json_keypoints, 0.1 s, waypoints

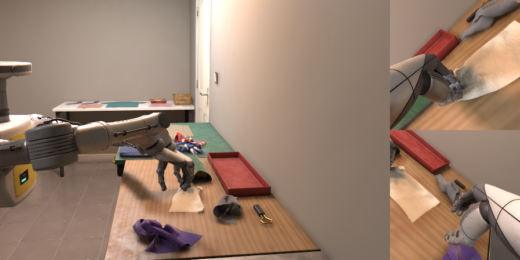R 658 -173 135, -1 6 -100, 99 16 0, 47, tips 13 19 134, 25 83 136, 7 83 135, -12 84 131. L 719 128 27, 1 0 -100, -98 19 -1, 0, tips 17 -43 134, 26 -55 135, 8 -53 135, -12 -51 132. Base. Camera 601 -1314 571, 11 97 -21, 99 -11 1
{"right": {"points": [659.7, -180.4, 254.4, 625.1, -178.4, 134.7, 691.6, -167.7, 134.5], "thumb": [13.4, 19.3, 134.2], "index": [24.6, 82.8, 135.6], "middle": [6.6, 83.1, 135.2], "ring": [-11.6, 83.5, 131.3]}, "left": {"points": [718.2, 128.3, 146.5, 709.0, 130.2, 26.5, 728.6, 126.3, 26.6], "thumb": [17.4, -43.5, 134.3], "index": [26.2, -55.1, 135.4], "middle": [8.0, -52.8, 135.5], "ring": [-11.7, -51.3, 131.6]}, "base": [0.0, 0.0, 0.000]}

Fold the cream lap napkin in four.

{"right": {"points": [659.2, -199.3, 254.0, 622.4, -178.8, 136.7, 689.9, -170.9, 136.5], "thumb": [13.2, 18.9, 134.2], "index": [24.6, 82.5, 135.6], "middle": [6.5, 83.5, 135.2], "ring": [-11.5, 84.0, 131.3]}, "left": {"points": [707.9, 119.3, 186.5, 698.0, 121.4, 66.6, 717.6, 117.5, 66.5], "thumb": [20.9, -75.0, 118.9], "index": [21.2, -38.2, 126.7], "middle": [5.5, -43.3, 130.8], "ring": [-11.7, -51.8, 131.5]}, "base": [0.2, -1.0, 0.000]}
